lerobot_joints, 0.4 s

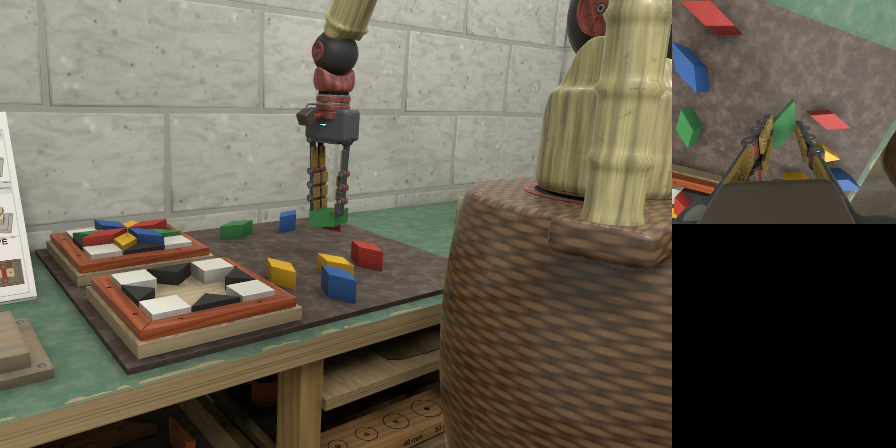R joints 12 18 37 92 0 32 69, 583 -112 970, 0 0 -100, -99 -16 0, 34. Torso joints 343. Base. Camera -138 673 1186, 65 -73 -23, -74 -67 5
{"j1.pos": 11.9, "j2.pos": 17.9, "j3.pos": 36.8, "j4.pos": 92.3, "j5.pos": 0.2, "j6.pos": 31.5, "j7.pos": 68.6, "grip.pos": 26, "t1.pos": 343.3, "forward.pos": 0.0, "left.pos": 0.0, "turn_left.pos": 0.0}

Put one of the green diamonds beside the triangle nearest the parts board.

{"j1.pos": 1.4, "j2.pos": 13.5, "j3.pos": 38.8, "j4.pos": 97.9, "j5.pos": 0.6, "j6.pos": 28.5, "j7.pos": 85.1, "grip.pos": 19, "t1.pos": 343.3, "forward.pos": 0.1, "left.pos": 0.0, "turn_left.pos": 0.0}
